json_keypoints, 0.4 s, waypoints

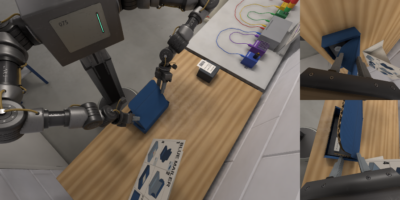R 495 11 156, 4 55 -84, 70 58 41, 41. L 421 231 157, 36 -42 -83, 91 -4 41, 40. Base. Camera 776 -47 927, -38 22 -90, 53 85 -2
{"right": {"points": [490.2, -54.6, 256.7, 473.7, -6.4, 143.8, 516.3, 28.7, 168.9]}, "left": {"points": [378.1, 280.7, 257.1, 448.8, 229.8, 169.3, 394.0, 231.9, 144.5]}, "base": [0.0, 0.0, 0.000]}

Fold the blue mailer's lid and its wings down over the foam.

{"right": {"points": [468.3, -55.1, 229.5, 456.2, -12.0, 114.1, 498.7, 23.2, 138.6]}, "left": {"points": [361.9, 266.8, 230.2, 432.9, 222.8, 139.0, 378.2, 225.7, 114.7]}, "base": [-0.1, 0.0, 0.001]}
